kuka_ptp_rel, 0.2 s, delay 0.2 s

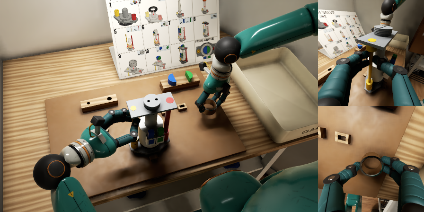R joints 76 84 -89 114 -95 62 -31, 389 -343 56, 1 1 -100, -19 -98 -1, 45, tips 0 -31 145, 12 31 146, -12 31 146. L joints 35 -3 2 94 -108 86 -151, 457 -64 177, 4 -98 -21, -100 -4 0, 2, tips 0 10 145, 12 -9 147, -12 -10 147. Torso joints 479. Base. Camera 145 207 770, 39 -47 -79, -72 -69 6

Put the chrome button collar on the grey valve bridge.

R: PTP_REL {A1 3.85, A2 -0.01, A3 2.73, A4 1.51, A5 3.30, A6 5.34, A7 -9.67}
R: GRIP(29.8)
L: GRIP(0.0)
